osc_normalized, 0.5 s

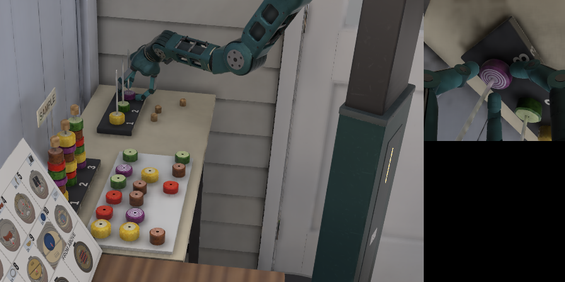R 648 -69 47, 43 12 -89, -66 72 -23, 44, tips 0 -30 153, 26 15 152, -26 15 153. Base. Camera -451 1400 894, 42 -77 -48, -86 -51 6

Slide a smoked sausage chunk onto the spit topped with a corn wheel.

[-0.006, -0.011, 0.548, -0.034, 0.145, 0.025, 0.24, 0.000, -0.035, -0.007, 0.028, 0.018, 0.000, -0.029, 0.015, -0.006, 0.000, 0.000, 0.000]
